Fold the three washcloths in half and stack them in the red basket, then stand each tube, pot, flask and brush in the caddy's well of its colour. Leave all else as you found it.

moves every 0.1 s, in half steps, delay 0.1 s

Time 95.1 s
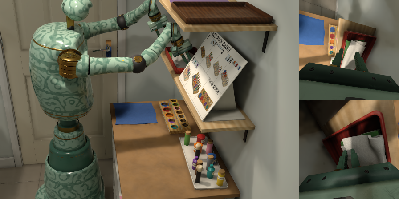C529 R563683684553585497415553505012e490664636 L528664730543590506589456513036e464653772

R510500502
R508500502
R506500502
hold
hold
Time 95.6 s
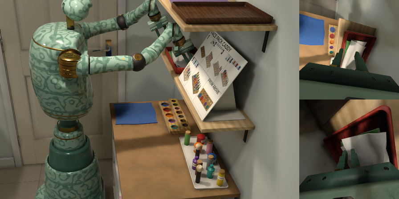C529 R565683684553585497415553505012e489662638 L528664730543590506589456513036e464653772

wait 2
R502500502
R504498504
R506498504
R506498504
R506498504
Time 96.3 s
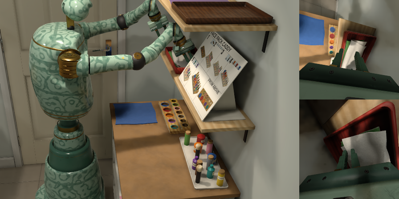C529 R566683685553585497415553505012e489661639 L528664730543590506589456513036e464653772

R506498504
R506498504
R506500504
hold
hold
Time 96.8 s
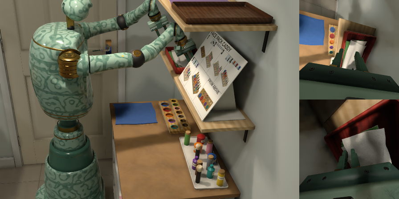C529 R568683686553585497415553505012e488659642 L528664730543590506589456513036e464653772

R500498500
hold
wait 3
R500500500
R502500500
hold
